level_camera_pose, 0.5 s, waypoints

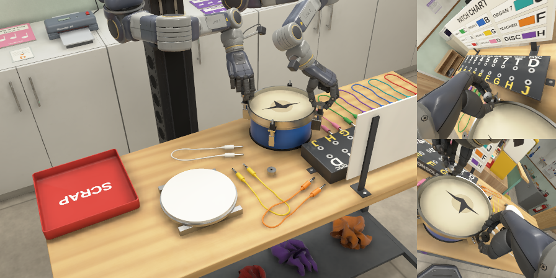R 77 734 1213, 0 100 0, 25 0 -97, 30, tips 15 25 124, 24 69 125, 6 70 125, -10 40 66, -21 39 59. L 304 733 1127, 0 100 0, -97 0 24, 19, tips 16 -29 124, 24 -64 125, 5 -63 124, -10 -42 56, -22 -42 51. Base. Camera 866, -4 60 80, 100 6 0
R519683553500600500525500403030t500500500i500500500m500500500r500500500l500500500 L576683532500600500403500524019t500500500i500500500m500500500r500500500l500500500 B500500500

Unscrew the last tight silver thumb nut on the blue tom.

R519683553500600500517500402024t500504500i500495500m500496500l501500500 L576683532500600500401500516004t501488497i499506499m501504499l501500501
